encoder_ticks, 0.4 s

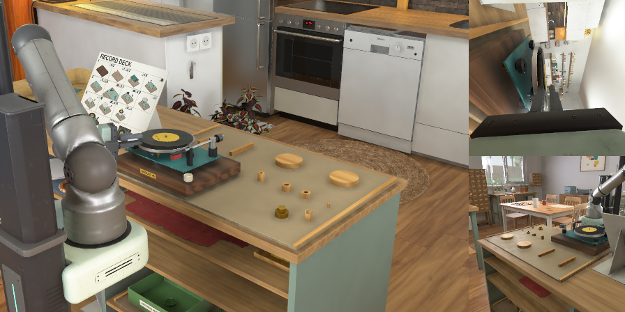R joints -79 47 -17 121 91 -74 -103, 430 301 123, 94 -34 -5, 5 -2 100, 10. Torso joints 508. Base. Camera -681 -1052 784, 70 60 -38, 66 -75 1
1144,2587,1852,3424,3086,1204,874,10,508,0,0,2048

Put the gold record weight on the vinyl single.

1127,2532,1859,3454,3093,1189,844,10,508,0,0,2048
